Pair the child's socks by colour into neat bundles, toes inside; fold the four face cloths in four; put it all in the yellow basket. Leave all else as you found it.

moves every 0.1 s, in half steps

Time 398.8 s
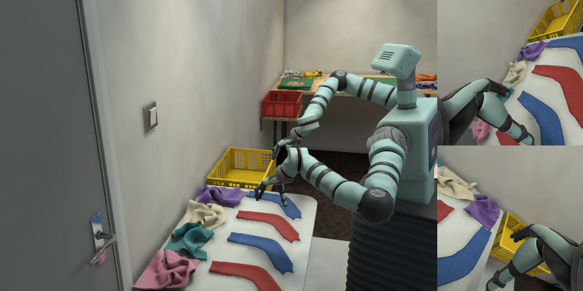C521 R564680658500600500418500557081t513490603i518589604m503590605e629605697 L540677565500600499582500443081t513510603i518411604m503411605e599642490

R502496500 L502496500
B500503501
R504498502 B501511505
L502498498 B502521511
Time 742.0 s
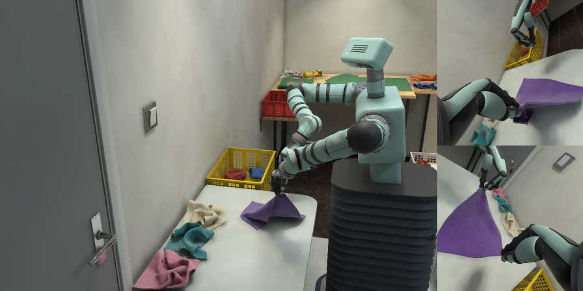C521 R565681641493600498406493467000t511535605i518540605m503542605e588622723 L549682592497600506554507416000t515470606i519458606m503460604e597603517

R490444515498506502500 L492446515502490502500
R490444515498506502500t501503499i500501500 L492444517502492502500
R492444517500506502500t501504499i500499500 L490444517502492502500
R490446517500506502500 L490446517502490502500
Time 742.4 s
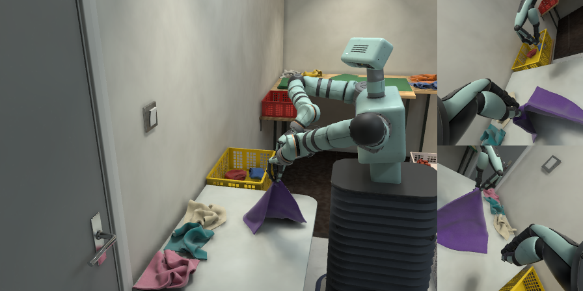C521 R562669645492600497405491471000t511535605i518541605m503542605e589613726 L546670595495600507559509420000t515470606i519458606m503460604e599598518

R492450515500504502500 L492448515500492502500
R493454513500504502500 L492452515500494502500
R493462513500504502500 L493460513502494502500
R497472508 L497470508
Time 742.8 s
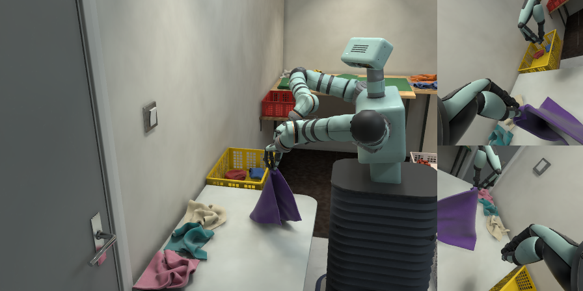C521 R560660647490600498404490474000t511536604i518542606m503542605e592606729 L544660598494600508564510424000t515470606i519458606m503460604e600597518

R501484506 L500482504500498500500
L502494502
hold
hold
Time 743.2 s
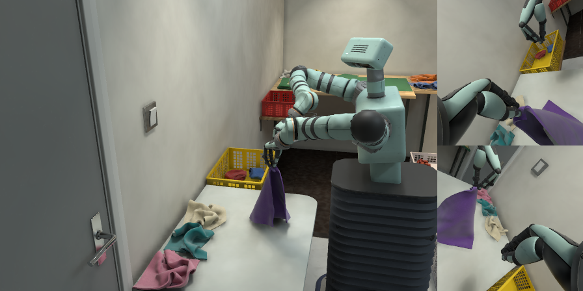C521 R559658648490599498404490474000t511536604i518542606m503542605e592605729 L544658599494600508565510424000t514470606i519458606m503460604e599597518

hold
hold
hold
hold
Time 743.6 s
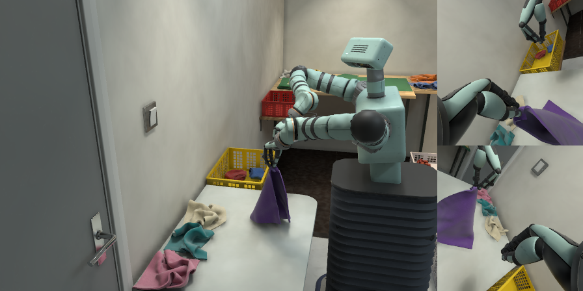C521 R559658648490599498404490474000t511536604i518542606m503542605e592605729 L544658599494600508565510424000t514470606i519458606m503460604e599597518

hold
hold
hold
hold
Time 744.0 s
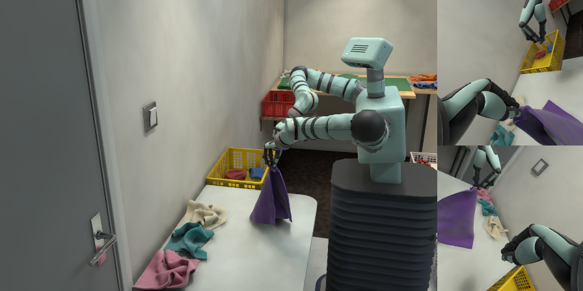C521 R559658648490599498404490474000t511536604i518542606m503542605e592605729 L544658599494600508565510424000t514470606i519458606m503460604e599597518

hold
hold
Rt501503499
hold
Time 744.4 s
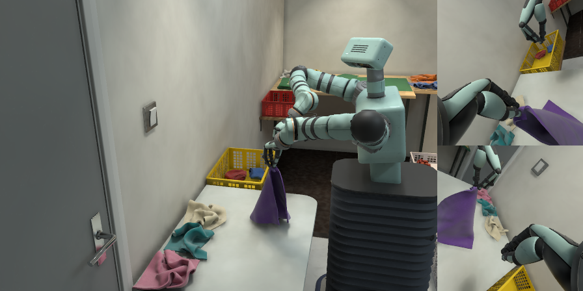C521 R559658648490599498404490474000t511536604i518542606m503542605e592605729 L544658599494600508565510424000t514470606i519458606m503460604e599597518

hold
hold
hold
hold
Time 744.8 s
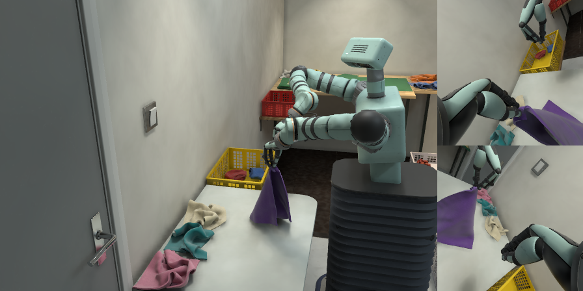C521 R559658648490599498404490474000t511536604i518542606m503542605e592605729 L544658599494600508565510424000t514470606i519458606m503460604e599597518

hold
hold
hold
hold
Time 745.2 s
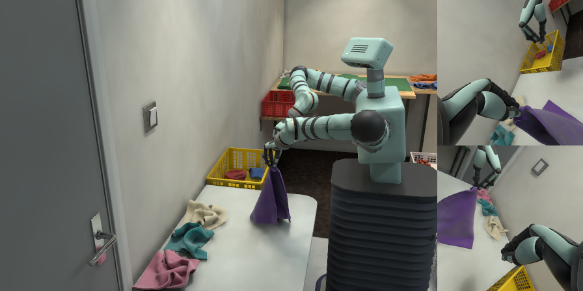C521 R559658648490599498404490474000t511536604i518542606m503542605e592605729 L544658599494600508565510424000t514470606i519458606m503460604e599597518

hold
hold
hold
hold
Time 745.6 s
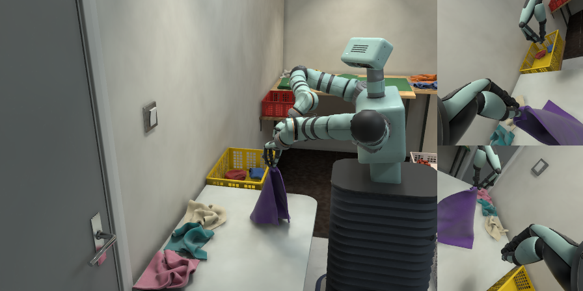C521 R559658648490599498404490474000t511536604i518542606m503542605e592605729 L544658599494600508565510424000t514470606i519458606m503460604e599597518

hold
hold
hold
hold
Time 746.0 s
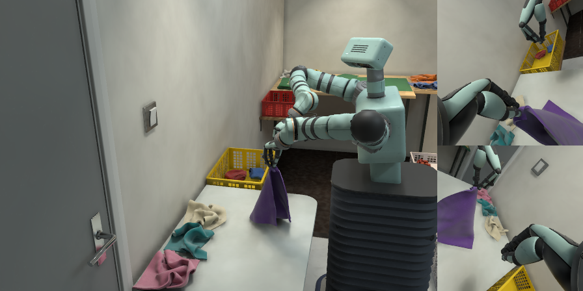C521 R559658648490599498404490474000t511536604i518542606m503542605e592605729 L544658599494600508565510424000t514470606i519458606m503460604e599597518

hold
hold
hold
hold
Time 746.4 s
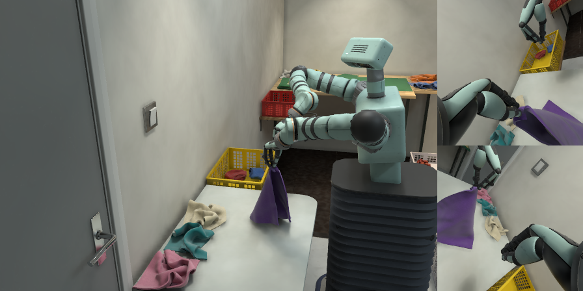C521 R559658648490599498404490474000t511536604i518542606m503542605e592605729 L544658599494600508565510424000t514470606i519458606m503460604e599597518

hold
hold
hold
hold
hold
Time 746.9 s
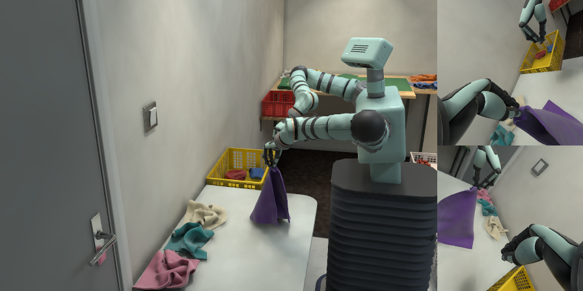C521 R559658648490599498404490474000t511536604i518542606m503542605e592605729 L544658599494600508565510424000t514470606i519458606m503460604e599597518

hold
hold
hold
hold
hold
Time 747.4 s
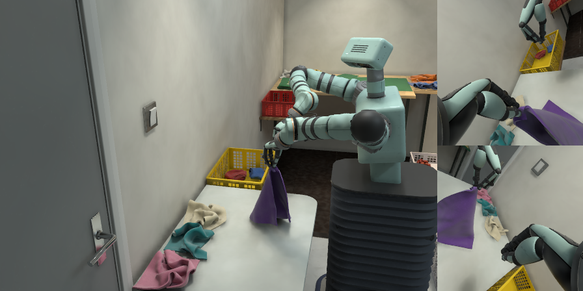C521 R559658648490599498404490474000t511536604i518542606m503542605e592605729 L544658599494600508565510424000t514470606i519458606m503460604e599597518

hold
hold
hold
hold
hold
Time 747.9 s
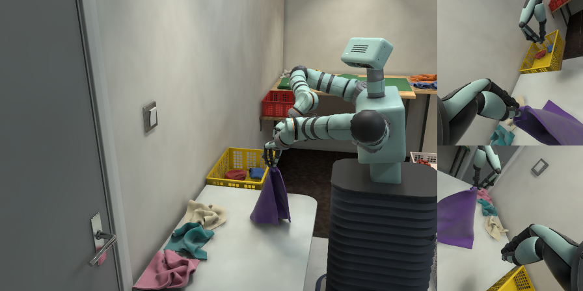C521 R559658648490599498404490474000t511536604i518542606m503542605e592605729 L544658599494600508565510424000t514470606i519458606m503460604e599597518

hold
hold
hold
hold
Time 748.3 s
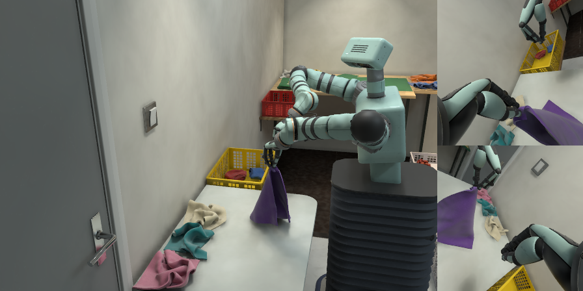C521 R559658648490599498404490474000t511536604i518542606m503542605e592605729 L544658599494600508565510424000t514470606i519458606m503460604e599597518

hold
hold
hold
hold
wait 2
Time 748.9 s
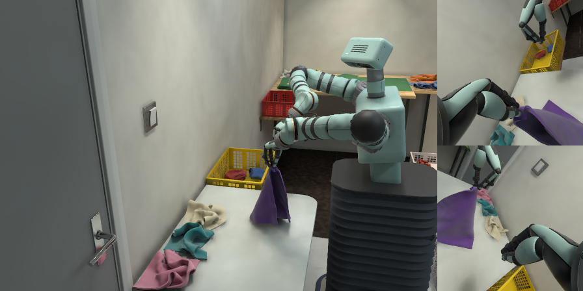C521 R559658648490599498404490474000t511536604i518542606m503542605e592605729 L544658599494600508565510424000t514470606i519458606m503460604e599597518

hold
hold
hold
hold
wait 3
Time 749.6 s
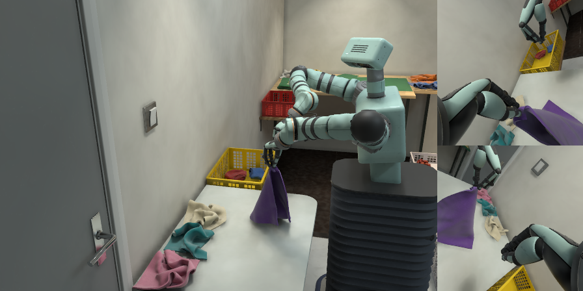C521 R559658648490599498404490474000t511536604i518542606m503542605e592605729 L544658599494600508565510424000t514470606i519458606m503460604e599597518

hold
hold
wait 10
R507502507t501500499i500501500m500501500 L494502501
R510508515500496500500t501491501i501511502m500509501 L484510498
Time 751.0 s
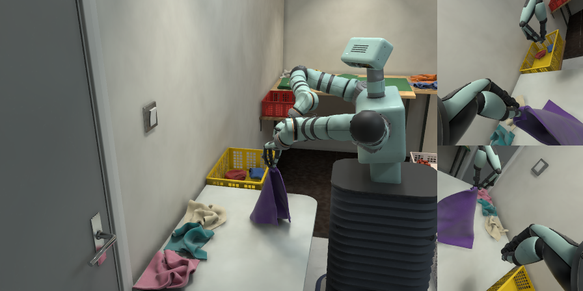C521 R560658649490599498404490474000t511536604i518542606m503543605e593606730 L543659598494600508565510424000t514470606i519458606m503460604e599598518

R514512521500492500500t501482500i502518501m499519501 L477516496500502500500
R517516524500490498500t501481500i500518500m500514500 L471522495498504500500
R519520526500490498500m501511499 L467526493498504500500
R519522524500490498500i499506499 L467530491498504500500
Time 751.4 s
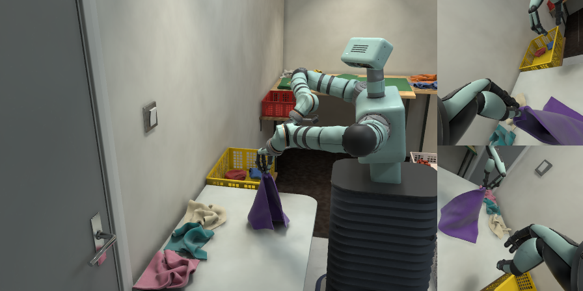C521 R563663653491600497406491468030t512518604i519561606m503559605e595610736 L536664597494600507563509423000t515470606i519458606m503460604e593607517

R518524520502490498500t500498500i499502499 L469534491498504500500
R518524518502490498500i499500499 L469534491498506500500
R518524518500492498500t500501500 L471536491498506500500
R516526516500492498500 L473538491500506500500
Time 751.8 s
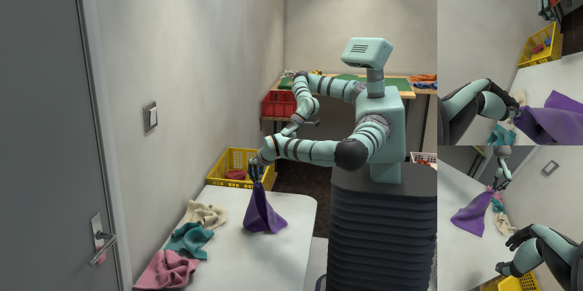C521 R566669657493600497408492461034t512516604i518562605m504562605e598615742 L528673595496600506559508420000t515470606i519458606m503460604e589618517

R516526516502492500500 L473538491500506500500
R516526514500492500500 L473540491498506500500
R513528513500492498500 L473540491498506502500
R513528511502492498500 L473538491500506502500
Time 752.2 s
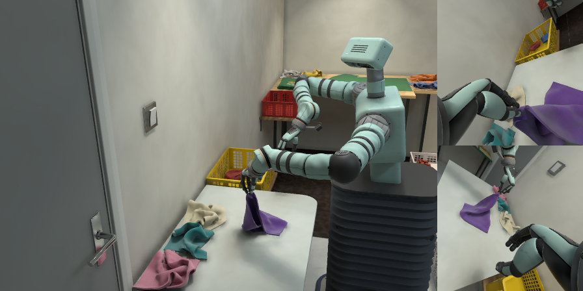C521 R569675660494600497411493455033t512516604i518562605m504562605e601621746 L522683593496600506555507417000t515470606i519458606m503460604e585628519

R513526509502492498500 L475540491498506500500
R513526507500492498500 L475540489498506500500
R513526505500492498500 L473538489498508502500
R510526503500494500500 L470536487498510502500
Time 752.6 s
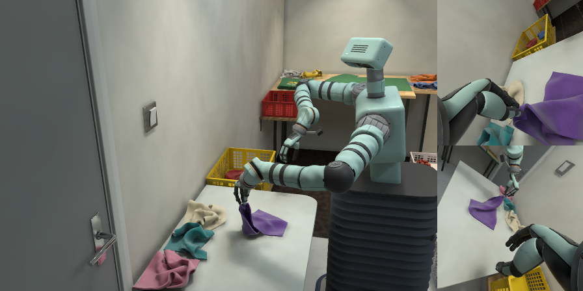C521 R571682662496600497414495449033t512516604i518562605m504562605e603626748 L515692590497600506550507414000t515470606i519458606m503460604e582637521

R510524503500496500500 L470536487498510500500
R510524501500496500500 L472536487498510500500
R510524501500496498500 L472536487498510500500
R510524501 L472536487498512502500
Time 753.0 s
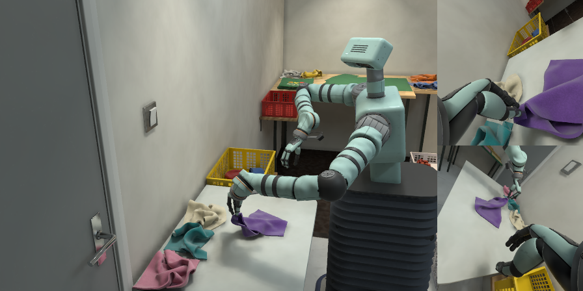C521 R573688662496600497416495447033t512516604i518562605m504562605e604631749 L508702587498600505543506410000t515470606i519458606m503460604e579646526

R510524501502496500500 L472536485498512502500
R508524501e500514500 L472536485498510500500
R508522501500498500500 L474534487498510500500
R508518501500496500500 L479530488498510500500
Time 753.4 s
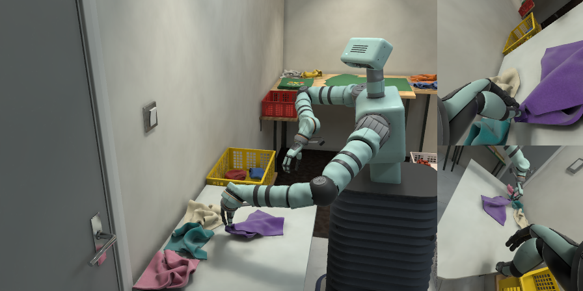C521 R575694662497600498417496445033t512516604i518562605m504562605e604635748 L502711583499600505534505406000t515470606i519458606m503460604e574653533

R506514501 L483520490498506502500
R506510501 L489514493498504502500
R504504500 L496506496
hold
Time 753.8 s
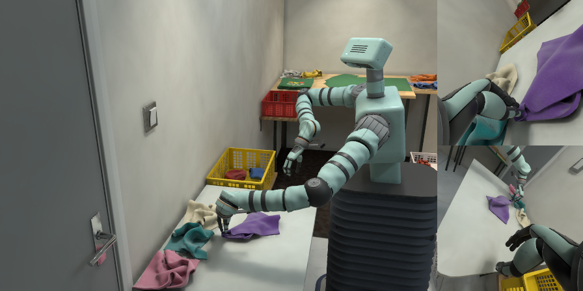C521 R575697662497600498418496444033t512516604i518562605m504562605e605637748 L498715582498600505530505405000t515470606i519458606m503460604e572656538

L502496500500500500500
hold
hold
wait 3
L502494502
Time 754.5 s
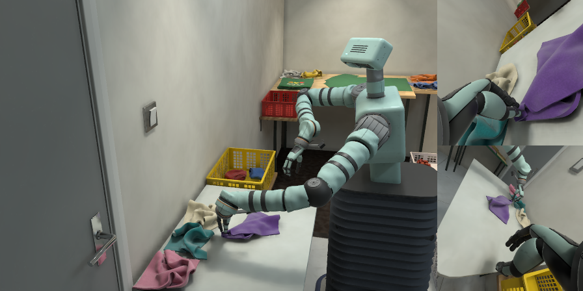C521 R575697662497600498418496444033t512516604i518562605m504562605e605637748 L498715581499600505530505405000t515470606i519458606m503460604e572656538

hold
hold
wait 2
L504496504 B500501500
L505496508 B500503500
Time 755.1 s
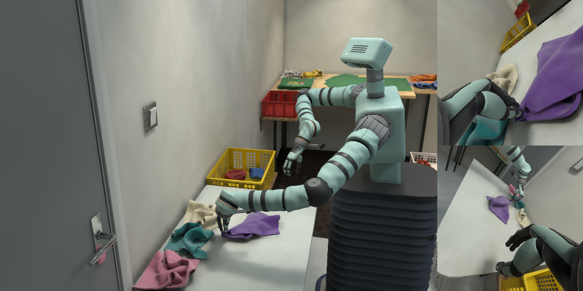C521 R575697662497600498418496444033t512516604i518562605m504562605e605637748 L498714582499600505530505405000t515470606i519458606m503460604e572656537

L505496510 B500504500
L505496512 B500505500
L505496514 B500507500
L506496515 B500509500
